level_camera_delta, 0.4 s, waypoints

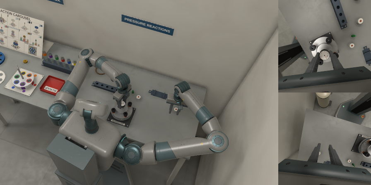R 311 1422 827, 0 100 0, -98 0 20, 36. L -18 1482 909, 0 100 0, 59 0 81, 43. Base. Camera 1623, 5 83 56, 100 -6 0

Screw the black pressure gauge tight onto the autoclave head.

R500500500500500500500 L500499500501428500515 B501500500
